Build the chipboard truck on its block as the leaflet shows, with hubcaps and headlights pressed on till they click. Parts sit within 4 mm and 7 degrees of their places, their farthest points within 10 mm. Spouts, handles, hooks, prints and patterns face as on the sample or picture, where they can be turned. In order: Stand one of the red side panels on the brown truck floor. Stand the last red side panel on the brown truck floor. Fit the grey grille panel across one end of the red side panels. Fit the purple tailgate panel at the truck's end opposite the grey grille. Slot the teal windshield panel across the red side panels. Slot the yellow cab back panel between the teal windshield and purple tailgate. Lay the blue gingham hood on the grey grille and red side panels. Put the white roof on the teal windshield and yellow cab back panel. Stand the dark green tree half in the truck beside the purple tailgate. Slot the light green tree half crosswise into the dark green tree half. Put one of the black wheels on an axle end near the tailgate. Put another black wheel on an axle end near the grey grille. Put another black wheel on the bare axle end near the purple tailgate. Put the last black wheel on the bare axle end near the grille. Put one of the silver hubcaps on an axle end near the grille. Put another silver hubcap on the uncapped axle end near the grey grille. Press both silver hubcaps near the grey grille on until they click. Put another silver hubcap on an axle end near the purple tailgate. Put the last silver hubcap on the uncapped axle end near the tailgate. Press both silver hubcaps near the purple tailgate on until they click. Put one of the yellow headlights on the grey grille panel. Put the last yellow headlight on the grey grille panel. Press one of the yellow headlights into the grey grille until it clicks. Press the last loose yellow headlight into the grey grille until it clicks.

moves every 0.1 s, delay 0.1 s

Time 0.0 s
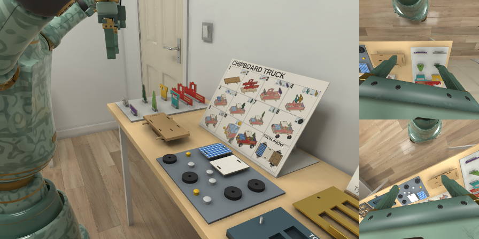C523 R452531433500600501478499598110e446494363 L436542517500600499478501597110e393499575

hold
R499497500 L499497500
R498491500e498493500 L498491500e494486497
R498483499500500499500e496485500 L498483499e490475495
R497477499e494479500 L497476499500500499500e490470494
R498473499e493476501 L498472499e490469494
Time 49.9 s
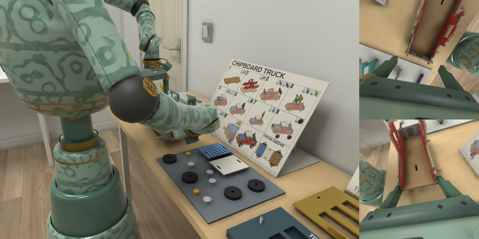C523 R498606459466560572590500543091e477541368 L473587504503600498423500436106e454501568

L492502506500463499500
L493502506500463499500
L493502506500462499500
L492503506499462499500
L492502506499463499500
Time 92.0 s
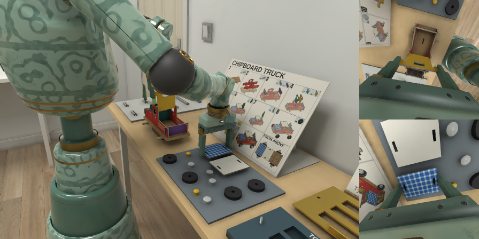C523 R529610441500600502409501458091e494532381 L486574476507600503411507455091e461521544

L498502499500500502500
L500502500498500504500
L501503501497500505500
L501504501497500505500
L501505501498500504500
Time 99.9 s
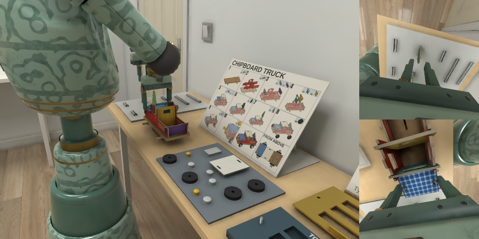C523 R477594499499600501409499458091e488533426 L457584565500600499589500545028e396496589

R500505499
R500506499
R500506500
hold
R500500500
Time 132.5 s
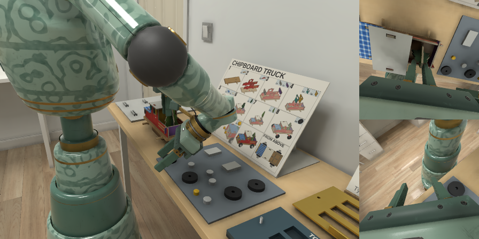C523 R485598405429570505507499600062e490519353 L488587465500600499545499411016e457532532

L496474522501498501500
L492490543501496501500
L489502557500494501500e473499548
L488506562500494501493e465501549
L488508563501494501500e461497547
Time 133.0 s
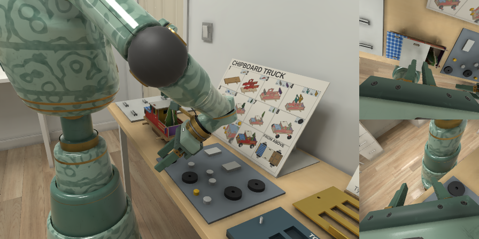C523 R485598405429570505507499600062e490519353 L485576481499600499550500413016e455526547

L488508562501494500492e460493543
L488507560501495500500e459491539
L489507556501495501500e462490533
L491505545501496501500
L494503531501497500500
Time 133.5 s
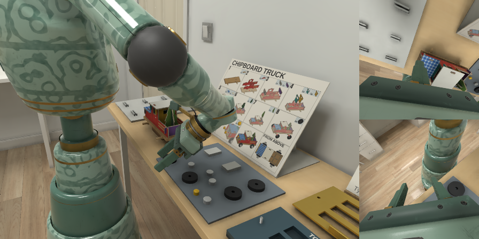C523 R485598405429570505507499600062e490519353 L480580513499600500558500419000e434522570

L497501515
hold
hold
hold
L500500500 B499500503
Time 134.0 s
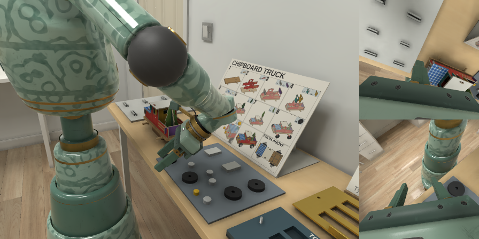C523 R485598405429570505507499600062e490519353 L478581522499600500561501420000e428520574

B497498513
B494496527
B491493541
B488491553
B485490562
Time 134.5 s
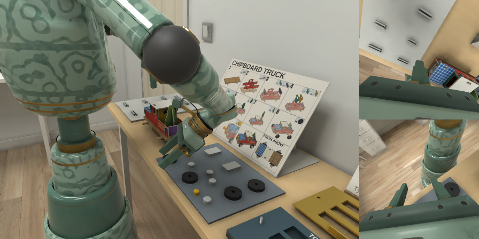C523 R487598409429570498497500600062e495519357 L469581525499600500568501426000e418520572

B484489569
B483488573
B483487575
B484487573
B485488568
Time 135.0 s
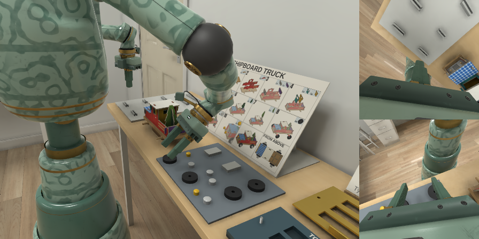C523 R490598421432570480471499596062e511519372 L442581528499600500585501447000e381520561

B486490561
B488492551
B491494539
B494496526
hold
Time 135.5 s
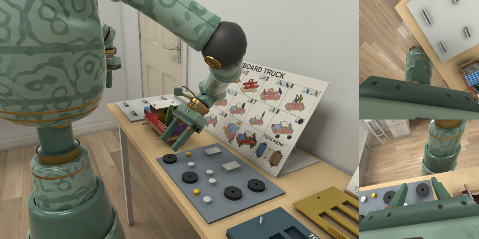C523 R490598430437570467453499588062e521519387 L423581525499600500593501464000e354520544

hold
hold
hold
hold
R500507499
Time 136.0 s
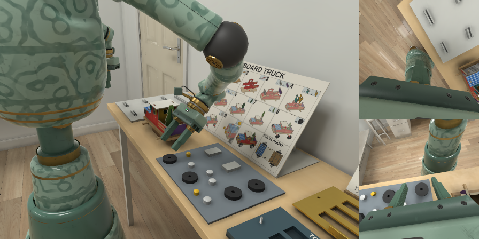C523 R490598430437570466452499588062e522519389 L422581525499600500594501465000e352520543

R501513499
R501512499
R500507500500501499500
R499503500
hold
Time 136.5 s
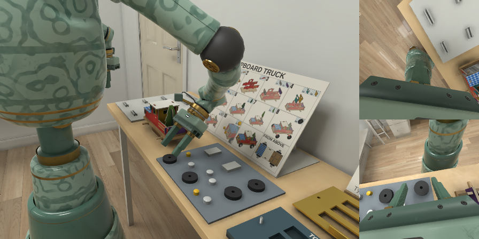C523 R490603430437570467453500588062e520522390 L422581525499600500594501465000e352520543

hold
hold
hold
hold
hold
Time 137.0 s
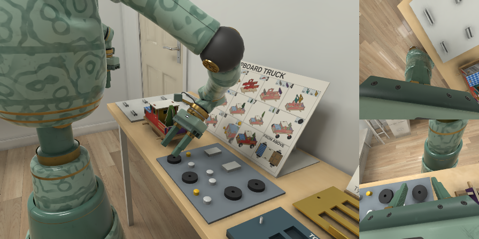C523 R490603430437571467453500588062e520522390 L422581525499600500594501465000e352520543

hold
R502508500
R504516500
R503517500
R500513500500499500500
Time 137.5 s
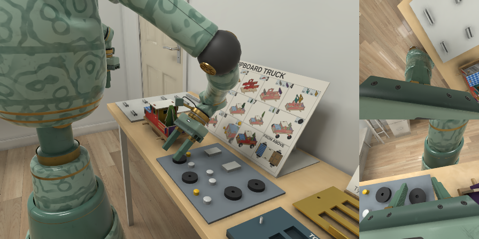C523 R491607430437570467453500588062e519524391 L422581525499600500594501465000e352520543

R499508499
hold
hold
R501499500500500500460
R500499500500500500460
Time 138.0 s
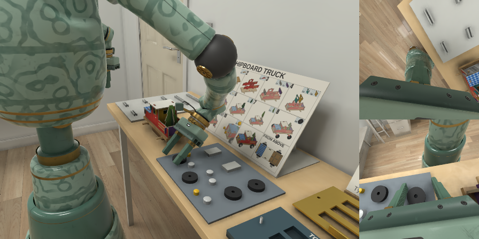C523 R491610430437570466452500588061e518526393 L422581525499600500594501465000e352520543

R500500500500500500460
R500500500500500500478
hold
hold
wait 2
R500489500
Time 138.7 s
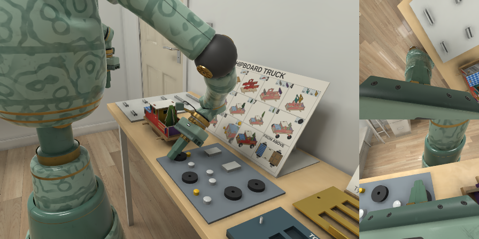C523 R491610430437570466452500588000e518526393 L422581525499600500594501465000e352520543

R502478501500500500540
R511475507500501500540
R520479512500501500540
R517492510500500500523
R508505505
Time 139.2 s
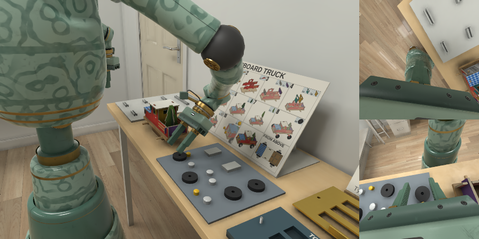C523 R496601433437571467453500588049e521521393 L422581525499600500594501465000e352520543

R501509501
R500506500
hold
hold
hold
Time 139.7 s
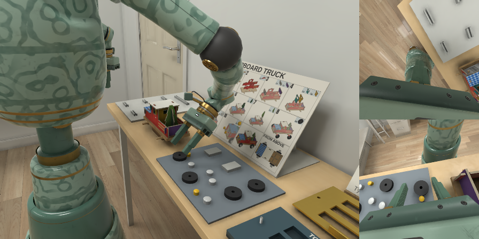C523 R498603434437570467453500588062e520522395 L422581525499600500594501465000e352520543

hold
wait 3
R499508499
R498516499
R498517499
R499513500
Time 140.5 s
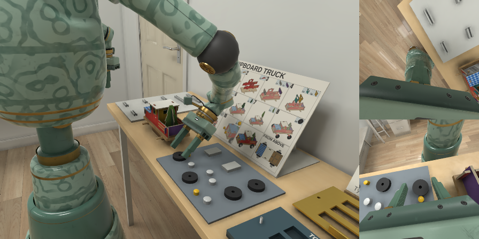C523 R497608434437570467453500588062e519524397 L422581525499600500594501465000e352520543

R500507500
hold
hold
R500499499500500500460
R500499499500500500460
R500500500500500500460
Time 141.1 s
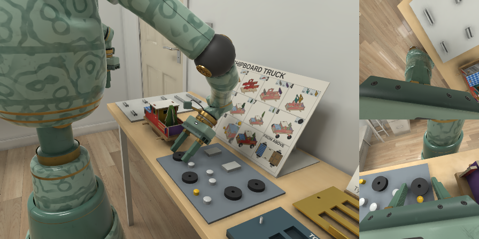C523 R497610434437570467453500588061e518526398 L422581525499600500594501465000e352520543

R500500500500500500490
R500500500500500500490
R500500500500500500490
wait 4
R500490500
R498482500501500498500
R492481501504500492500
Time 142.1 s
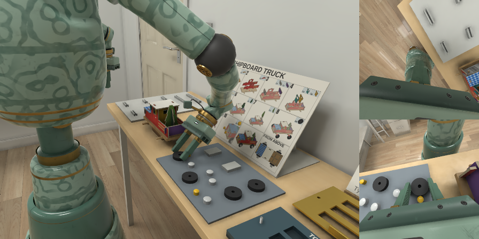C523 R497609434437570466453500588044e518525397 L422581525499600500594501465000e352520543

R484485502508500484500
R476494502512500476500
R471502504515500472500
R470504508517500470500
R473504511518499469500
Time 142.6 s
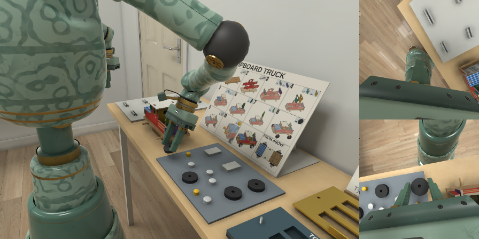C523 R488604435466592479453502588044e521519384 L422581525499600500594501465000e352520543

R478503516518499468500
R482501521518500468500
R485500526519500468500
R488499529519499467500
R490497531518499467500
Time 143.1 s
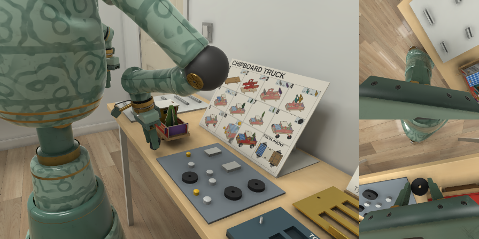C523 R477605444522597510455501589044e510533386 L422581525499600500594501465000e352520543

R490497530518500469500e448537510
R494501523513500477500e459526506
R498506514507499486500e475514504
R502508507503499493500e488506502
R502507502e494502499
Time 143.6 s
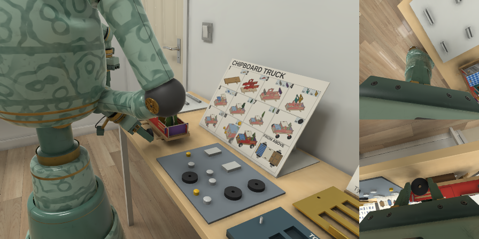C523 R473606457562572531455500590044e490548391 L422581525499600500594501465000e352520543

hold
R501501499
hold
hold
hold
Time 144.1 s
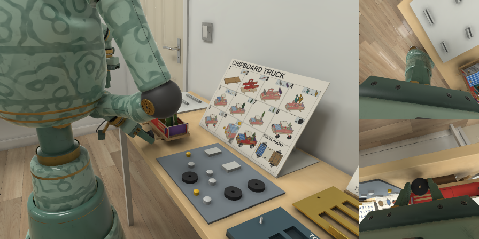C523 R474608457563571532455500589044e488549391 L422581525499600500594501465000e352520543

hold
hold
R503503499501502501500
R506506498501503502500
R506505498501502502500
R505503500
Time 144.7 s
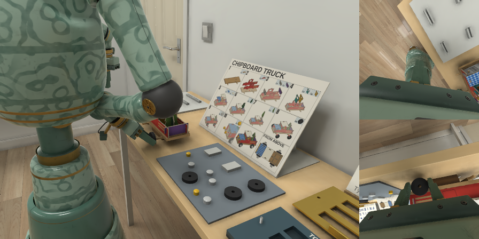C523 R475609457563572531458498591044e489548391 L422581525499600500594501465000e352520543

R504501501
R503501501
hold
R501500501
R501500500
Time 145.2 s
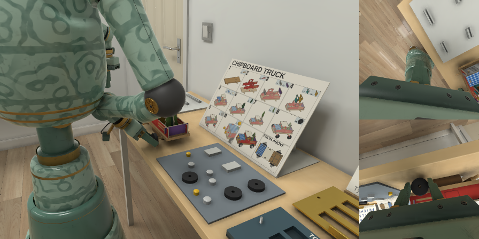C523 R477610457562572531458498591044e490548391 L422581525499600500594501465000e352520543

hold
R501499500
hold
R501499501
R502500501
R502500501
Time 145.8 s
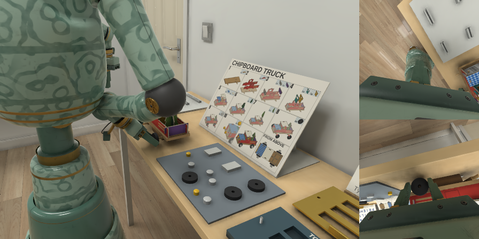C523 R478610457562572531458498591044e491548391 L422581525499600500594501465000e352520543

R503500501
hold
hold
hold
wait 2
R503500501
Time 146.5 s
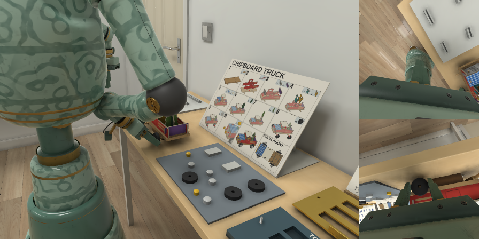C523 R479610458562572531458498591044e491547391 L422581525499600500594501465000e352520543

R505500502500501501500
R507500503
R506500503
R504500501501500500500
R501500500501500500514
